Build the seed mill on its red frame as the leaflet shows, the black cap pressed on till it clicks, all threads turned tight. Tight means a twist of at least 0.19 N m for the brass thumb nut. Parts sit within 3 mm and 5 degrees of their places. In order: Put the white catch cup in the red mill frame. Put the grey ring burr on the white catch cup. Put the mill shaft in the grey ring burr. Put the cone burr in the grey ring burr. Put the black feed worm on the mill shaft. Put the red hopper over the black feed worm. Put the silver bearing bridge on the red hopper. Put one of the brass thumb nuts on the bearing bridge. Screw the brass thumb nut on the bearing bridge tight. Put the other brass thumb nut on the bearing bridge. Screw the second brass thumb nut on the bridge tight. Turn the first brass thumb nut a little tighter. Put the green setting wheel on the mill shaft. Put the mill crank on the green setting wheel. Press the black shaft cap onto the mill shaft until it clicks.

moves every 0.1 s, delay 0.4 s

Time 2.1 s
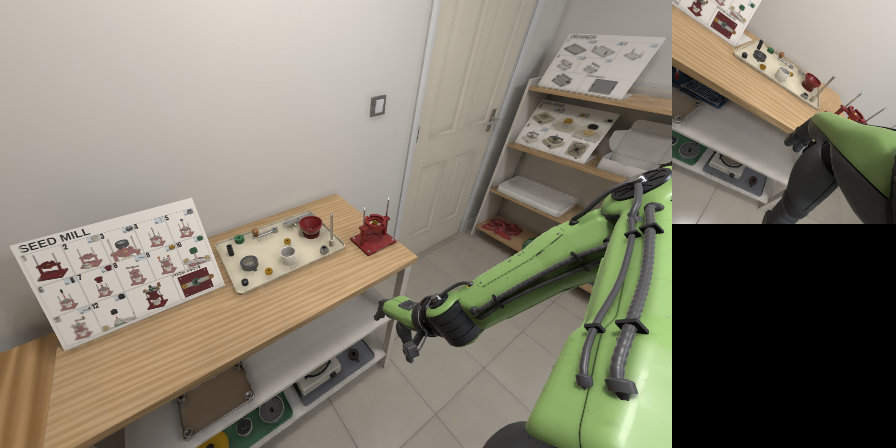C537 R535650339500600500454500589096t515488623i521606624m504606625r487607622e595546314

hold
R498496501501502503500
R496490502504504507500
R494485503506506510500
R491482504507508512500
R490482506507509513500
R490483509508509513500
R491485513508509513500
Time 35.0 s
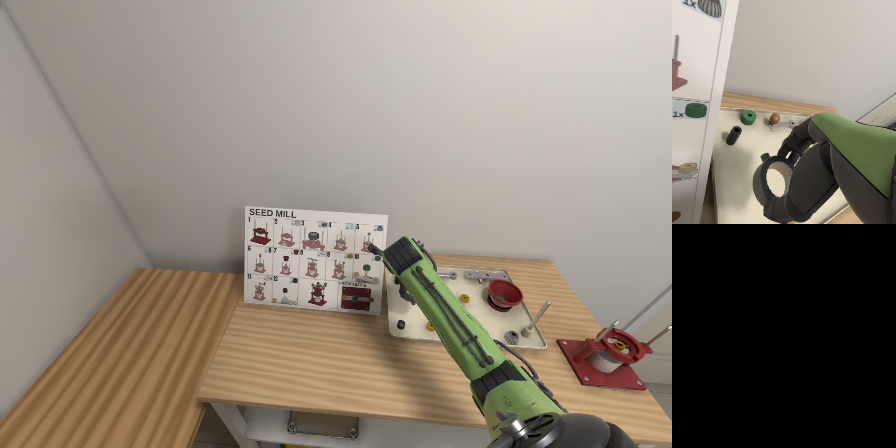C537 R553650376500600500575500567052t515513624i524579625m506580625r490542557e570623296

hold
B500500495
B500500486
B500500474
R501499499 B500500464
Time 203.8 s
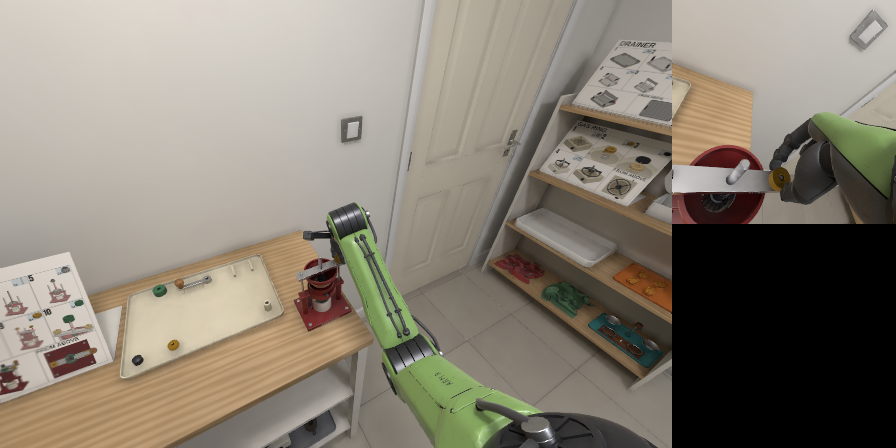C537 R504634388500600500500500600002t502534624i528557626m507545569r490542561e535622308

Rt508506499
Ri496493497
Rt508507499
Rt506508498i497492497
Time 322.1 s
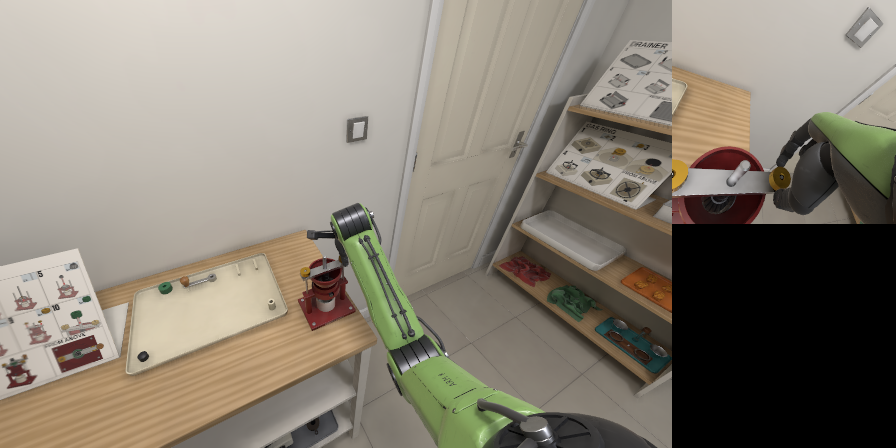C537 R507634388500600500504500600013t506527624i524566625m506544568r490541560e537623308

Rt515511498i493488495r500500501
Rm500500501
Rt515511497
Rt515513496i494487494r500500501
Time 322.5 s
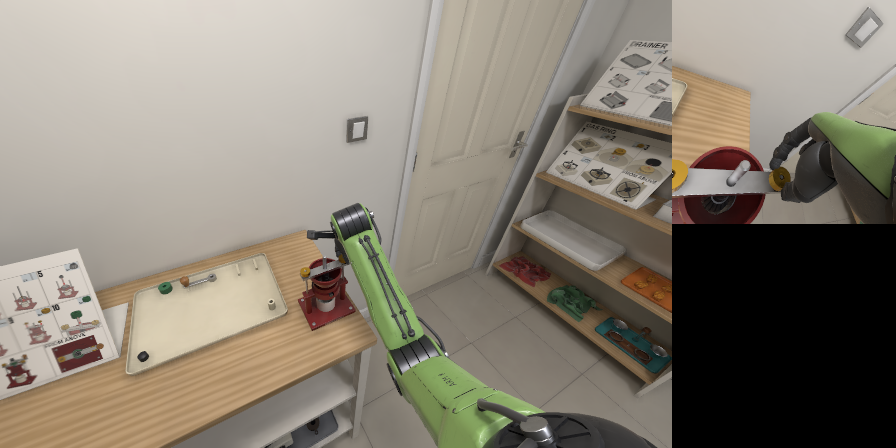C537 R507634388500600500504500600000t502536624i528558625m506544570r490540562e537623308

Rt516514496
Rt517515495
Ri496486494
Rt518516494i496486494m500500501
hold
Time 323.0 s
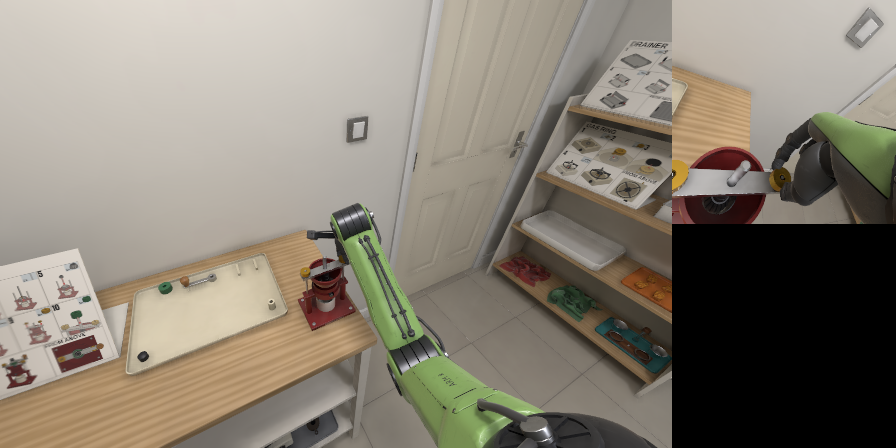C537 R506634388500600500504500600002t503535624i525559625m506544571r490540563e537623308

Rt512497501i495504500
Rt511495501i497506500
Rt509495501i498506500
Rt501498500i504503500
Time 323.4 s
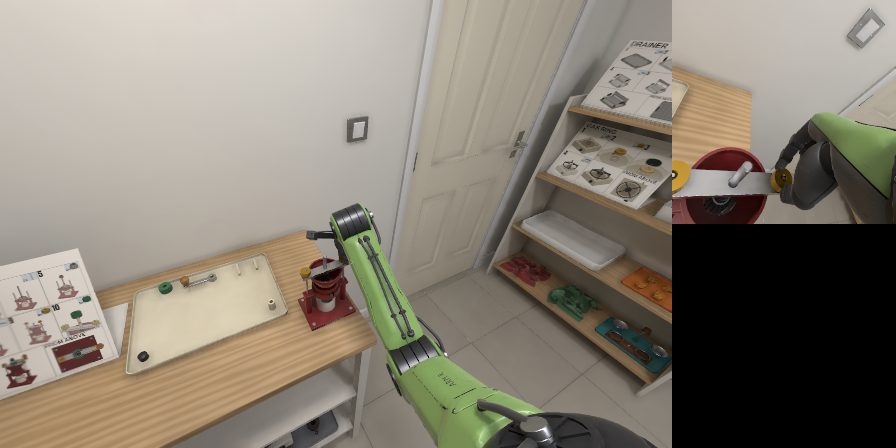C537 R506634388500600500504500600005t503533623i520561625m506544571r490540563e537623307

Rt491501500i509499500
Rt486505500i513495500
Rt487507500i511493500
Rt496509500i505492499
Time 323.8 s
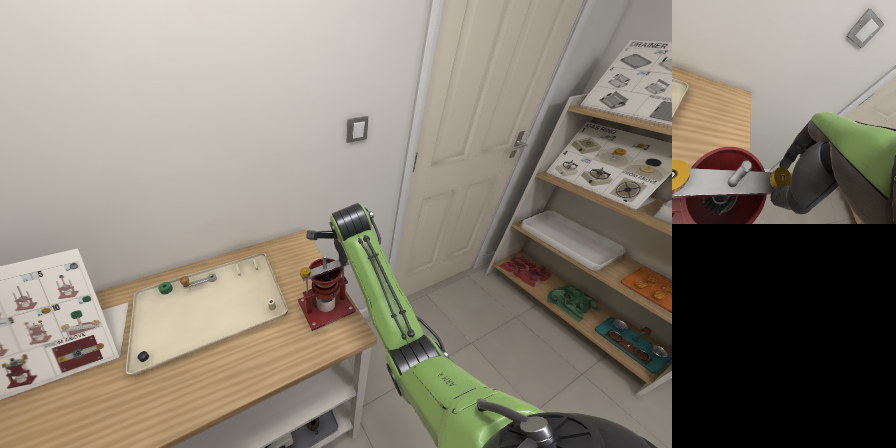C537 R506634388500600500504500600014t514527624i515567625m506544572r490540563e537623308

Rt506513499i497488497
Rt513517497i492483495
Rt516512498i493486495
Ri494487495
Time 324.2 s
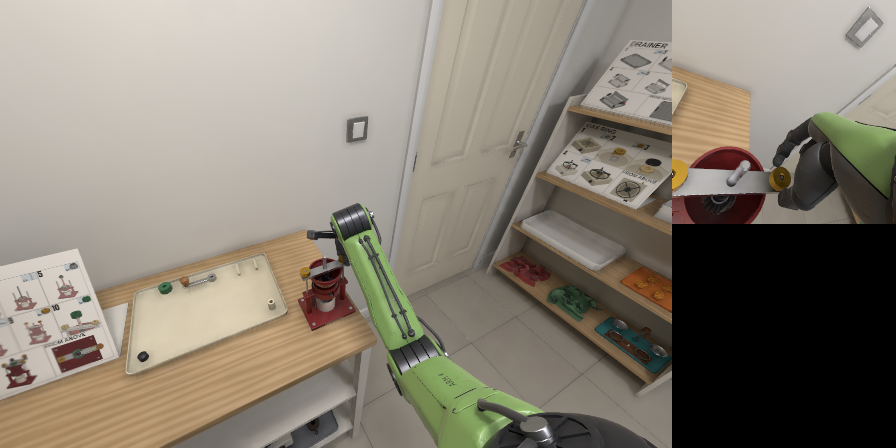C537 R507634388500600500504500600009t501530624i528563625m506544572r490540563e537623308

Rt515512497i494487494
Rt514513496
Rt515514495i494486493
Rt515515495i494486494
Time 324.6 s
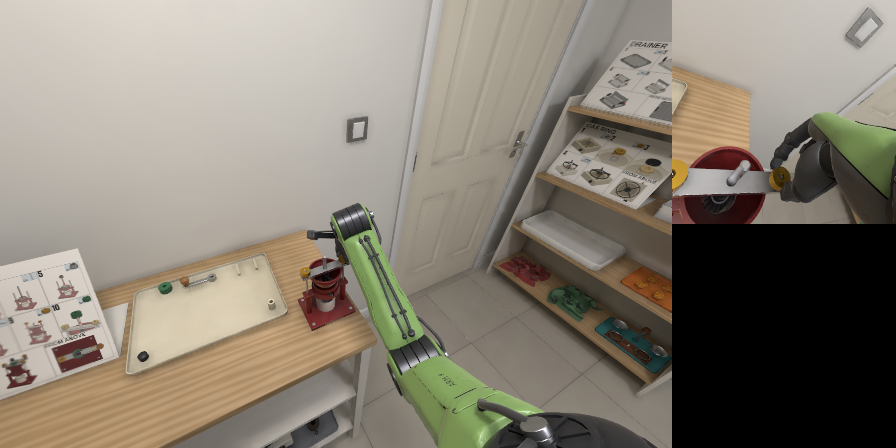C537 R507634388500600500504500600002t503535625i527559625m506544572r490540563e537623308

Rt515516495i494485494
Rt515517494i495485494
Rt516518494
Rt512517495
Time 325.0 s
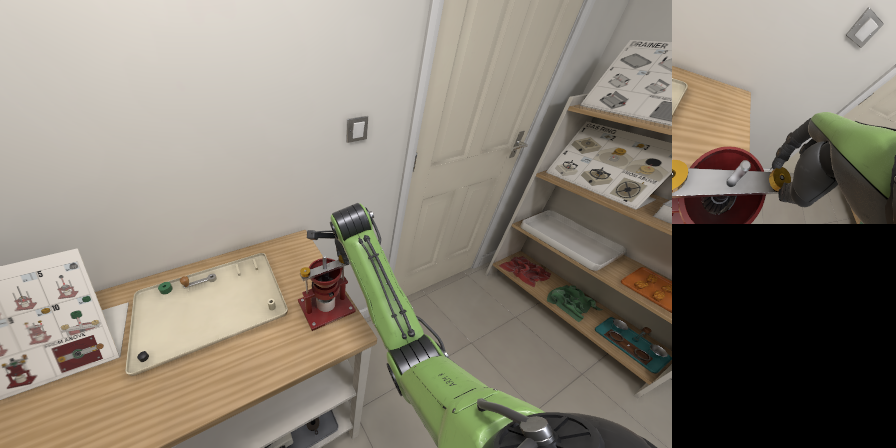C537 R507634388500600500504500600004t504533624i525559625m506544572r490540563e537623308

Rt511510498i499492497
Rt511499500i498503499
Rt511494501i498507500
Ri498506500
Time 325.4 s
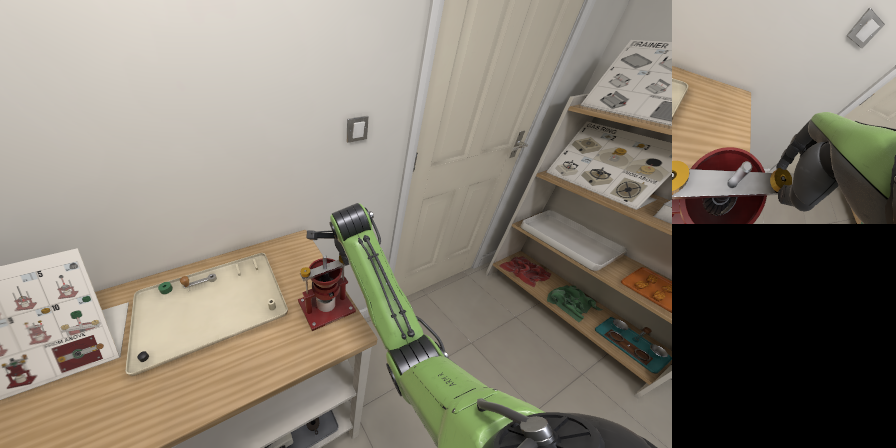C537 R506634388500600500504500600006t505532623i518561625m506544572r490540563e537623307

hold
hold
hold
hold
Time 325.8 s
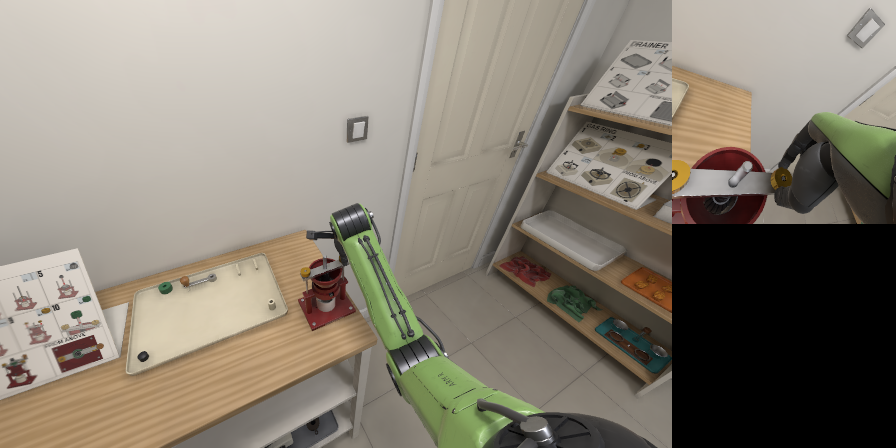C537 R506634388500600500504500600012t511528624i516565624m506544572r490540563e537623308

Ri500500501m500500502r500500502
Rr500500503
Rt500498500i500502500
Rm500500501
hold
R500501500
